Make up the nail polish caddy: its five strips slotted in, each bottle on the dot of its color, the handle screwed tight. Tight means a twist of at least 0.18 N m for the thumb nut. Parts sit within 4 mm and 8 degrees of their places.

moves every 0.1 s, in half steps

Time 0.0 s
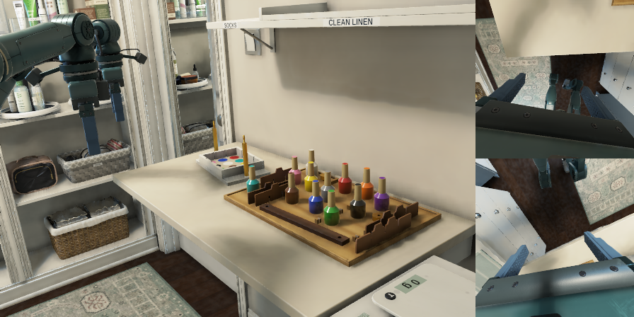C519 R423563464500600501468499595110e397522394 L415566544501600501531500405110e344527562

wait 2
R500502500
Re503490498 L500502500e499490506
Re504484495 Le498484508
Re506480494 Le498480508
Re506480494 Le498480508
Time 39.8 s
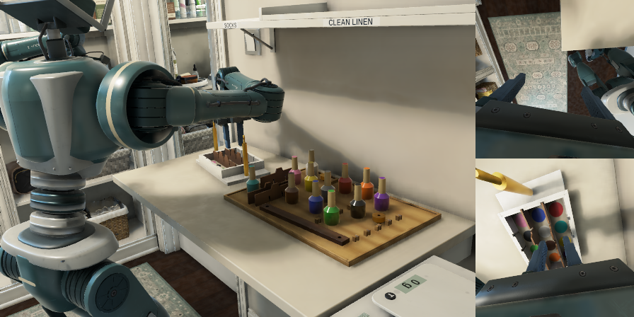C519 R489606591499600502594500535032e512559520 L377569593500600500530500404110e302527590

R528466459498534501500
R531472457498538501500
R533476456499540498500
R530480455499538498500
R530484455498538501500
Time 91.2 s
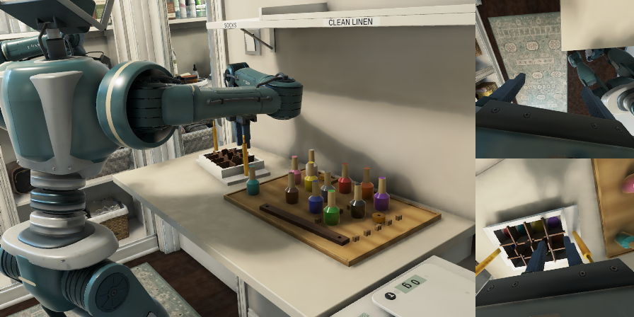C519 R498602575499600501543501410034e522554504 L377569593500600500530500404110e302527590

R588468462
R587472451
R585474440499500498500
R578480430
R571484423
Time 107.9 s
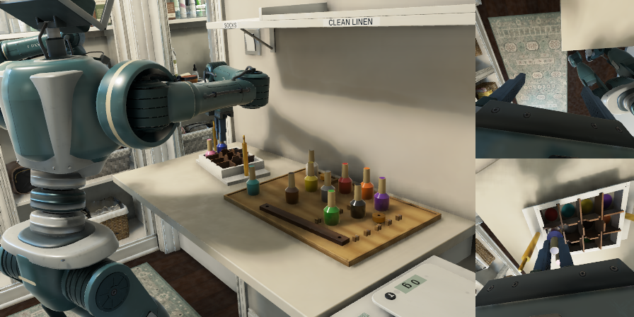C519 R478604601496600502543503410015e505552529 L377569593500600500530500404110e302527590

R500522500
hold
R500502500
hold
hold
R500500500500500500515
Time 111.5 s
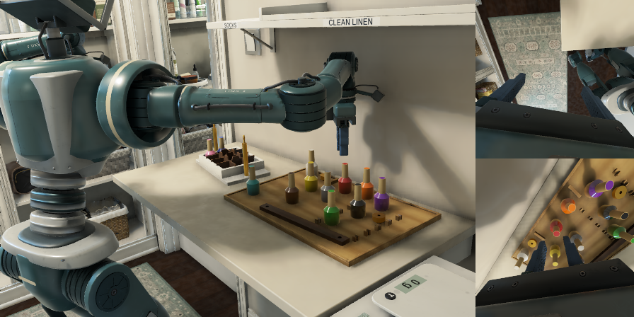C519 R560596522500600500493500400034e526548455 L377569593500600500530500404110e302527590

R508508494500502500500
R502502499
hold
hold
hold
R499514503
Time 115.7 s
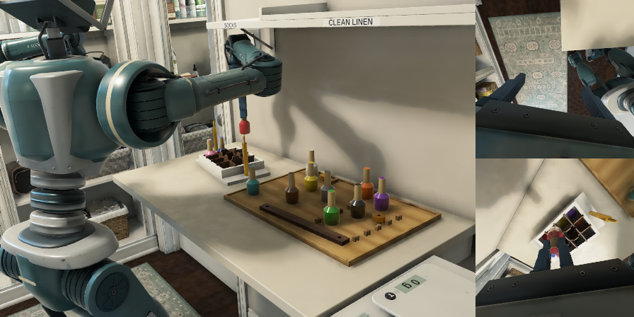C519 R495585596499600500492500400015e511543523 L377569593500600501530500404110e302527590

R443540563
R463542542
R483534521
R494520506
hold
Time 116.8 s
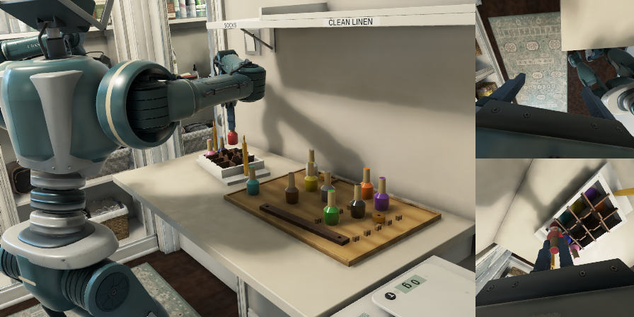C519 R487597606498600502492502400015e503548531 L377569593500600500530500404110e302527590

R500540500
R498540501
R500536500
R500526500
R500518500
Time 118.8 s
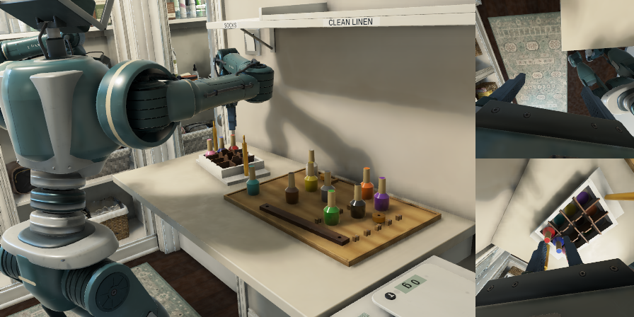C519 R488593599498600502492502400034e508548527 L377569593500600500530500404110e302527590

R518466408499500498500
R518474398
R519480393
R521486392
R521494392496500501500
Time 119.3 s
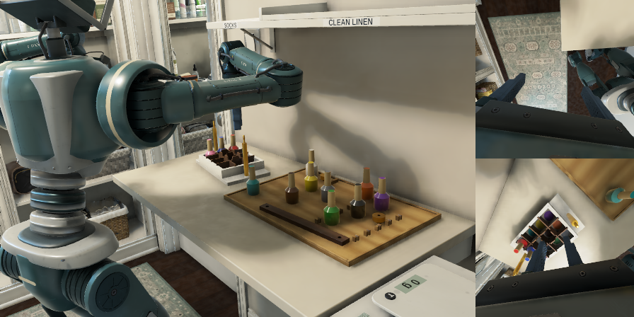C519 R493587574499600503492503400034e522547505 L377569593500600500530500404110e302527590

R519498393
R519502393
R520508390e523498395
R521514392497500499500
R518522398
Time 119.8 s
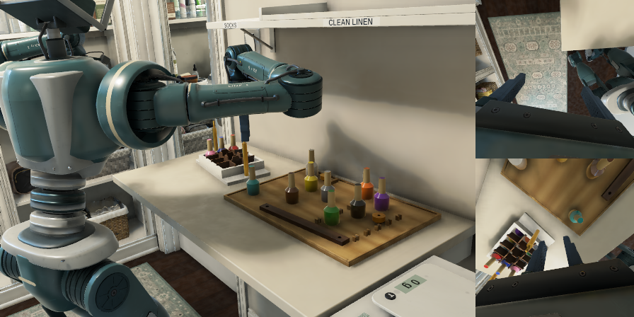C519 R498588546500600501492501400034e528547477 L377569593500600500530500404110e302527590

R517532407
R514536428
R507532457
R502524482
R501512494
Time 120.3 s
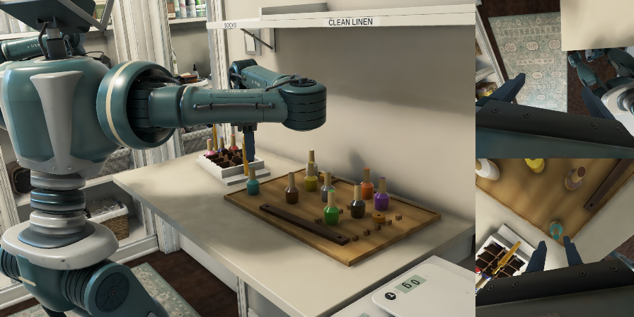C519 R501596530500600500492500400034e527549459 L377569593500600500530500405110e302527590

hold
hold
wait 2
R500514500
R501530497
R499542496
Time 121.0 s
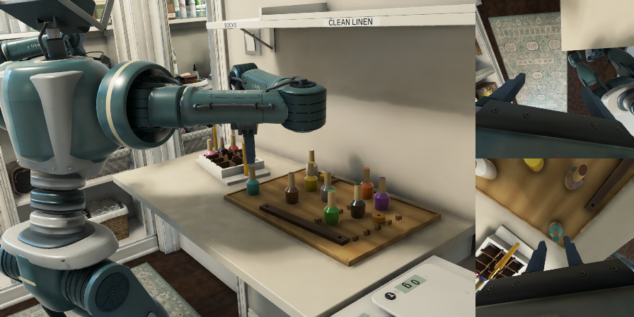C519 R501599529500600500492500400034e527550459 L377569593500600500530500404110e302527590

R499544498
R500540500
R500532500
R500518500
hold
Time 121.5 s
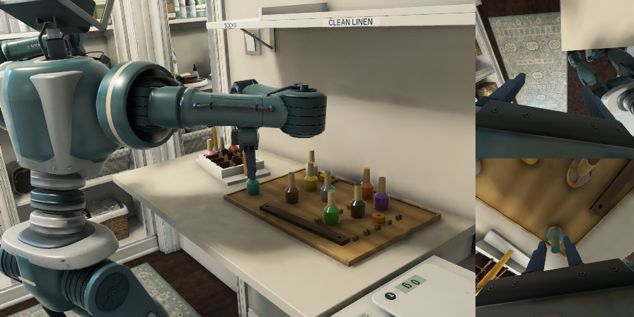C519 R501608529500600500492500400034e527552458 L377569593500600500530500404110e302527590

hold
R500498500499500498466
hold
R500500500
hold
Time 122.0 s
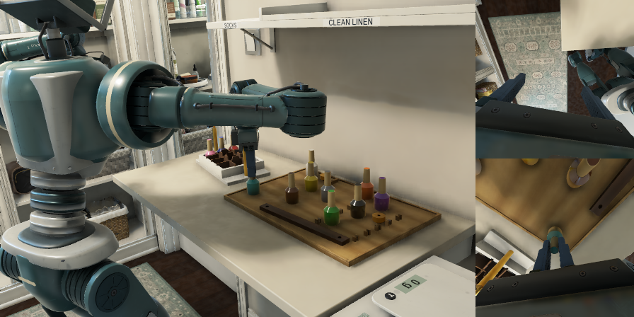C519 R501608529501600500492500400016e527552459 L377569593500600500530500404110e302527590

hold
hold
R500498500
R500484500
R498470504
R484466516
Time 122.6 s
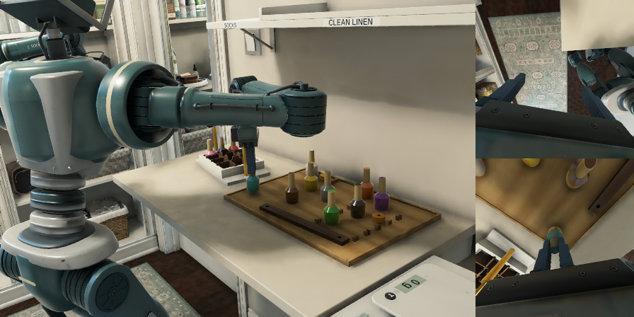C519 R501606529500600500492500400015e527552459 L377569593500600500530500404110e302527590

R469470533
R454472553e510492575
R444472571501500502500
R443472584
R450474590
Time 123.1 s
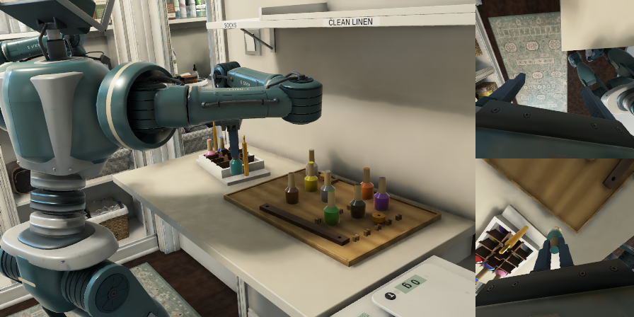C519 R489597545500600500492500400015e528550481 L377569593500600501530500404110e302527590

R460478595
R472482601
R486484604
R498486605
R513490605
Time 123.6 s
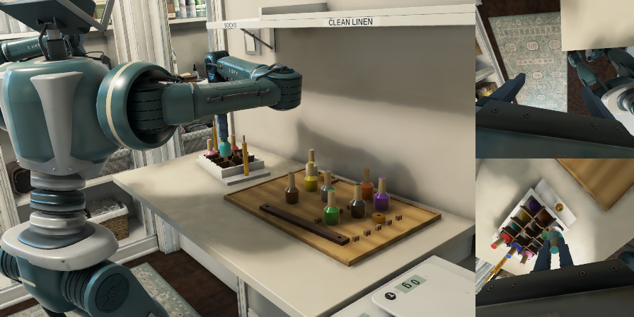C519 R482593571499600499492499400015e521549507 L377569593500600501530500404110e302527590

R523494602
R533500596503500501500
R538504585
R533510560
R524512535
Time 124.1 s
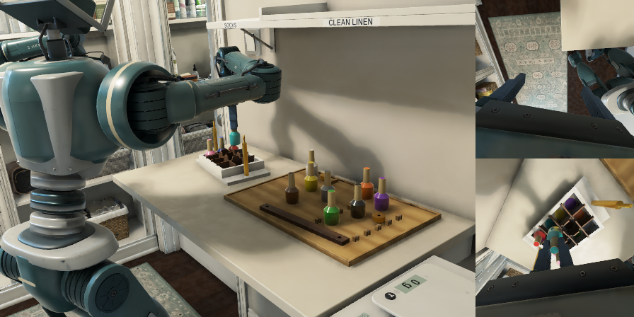C519 R489592594499600500492500400015e511547523 L377569593500600501530500404110e302527590

R513510515
R506504506502500499500
R503500501
hold
hold
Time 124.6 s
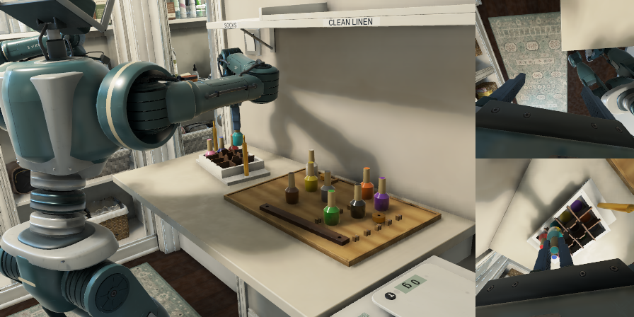C519 R491594597499600501492501400015e510548524 L377569593500600500530500404110e302527590

R501514497
R501530497503500501500
R501540497
R500540500
R498538501
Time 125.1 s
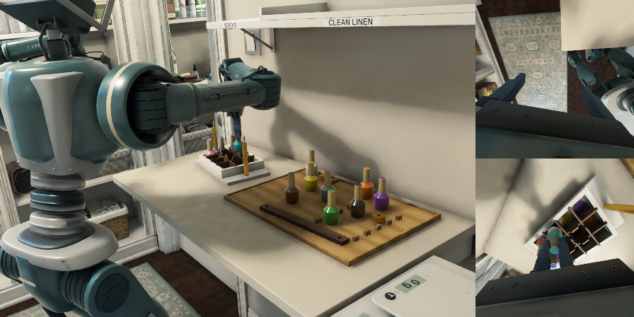C519 R491602596499600502492502400015e511552522 L377569593500600500530500404110e302527590

R498536501
R500528500
R500520500
R500510500
hold
hold
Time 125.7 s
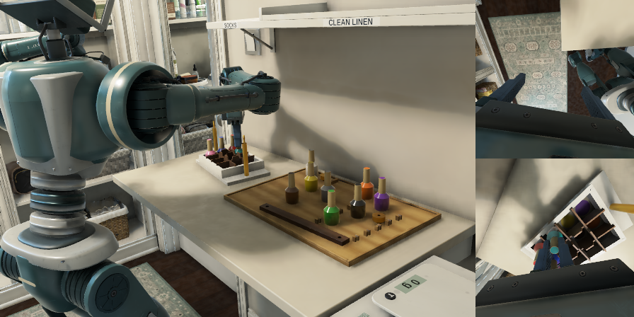C519 R491608596499600502492502400015e511555522 L377569593500600500530500404110e302527590

R500502500500500500515
hold
hold
hold
R500490500
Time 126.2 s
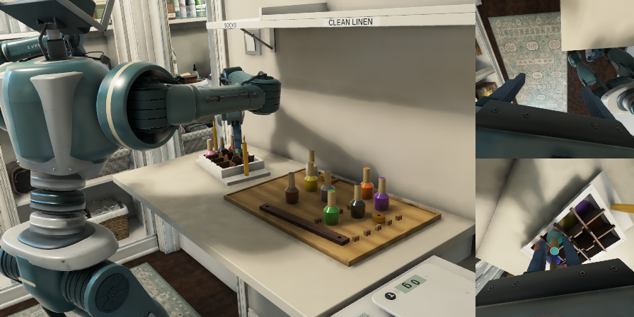C519 R491608596499600502492502400030e511555522 L377569593500600500530500404110e302527590

R500474500
R502458499
R505452497
R518456488500502500504
R539464471500506500500
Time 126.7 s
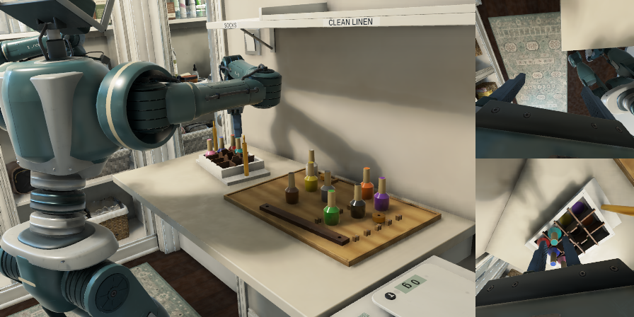C519 R492599596499600502492502400030e512550521 L377569593500600500530500404110e302527590

R559470455500508500500
R575476442497510499500
R580482436497512499500
R583488434498512501500
R586492435498512501500
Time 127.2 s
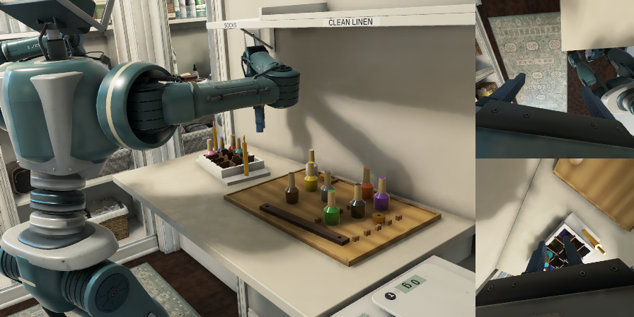C519 R512592580500600502482501402034e522548505 L377569593500600500530500404110e302527590

R586496435497512499500
R584498436499512498500
R584502436499512498500
R583508437498512501500e514498442
R578516440498510501500e510498447
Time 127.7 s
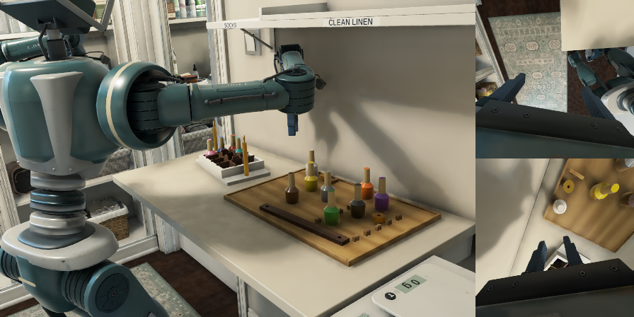C519 R535592563500600500471500404034e527548488 L377569593500600500530500404110e302527590

R561518451499508498500
R539522469499506498500
R519516485
R507508496
hold
